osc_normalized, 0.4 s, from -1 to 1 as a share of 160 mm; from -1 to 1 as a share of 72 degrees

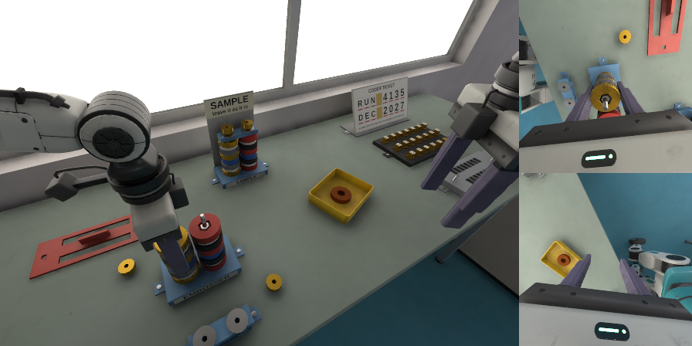R 377 -321 1052, 0 0 -100, -98 21 0, 69. L 380 128 946, 0 0 -100, 92 38 0, 56. Base. Head -4 41. Camera 154 -6 1328, 75 -6 -66, -8 -100 0

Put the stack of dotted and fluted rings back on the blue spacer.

[0.000, 0.000, 0.000, 0.000, 0.000, 0.000, -0.09, 0.000, 0.000, 0.000, 0.000, 0.000, 0.000, -0.11, 0.000, 0.000, 0.000, 0.000, 0.000]
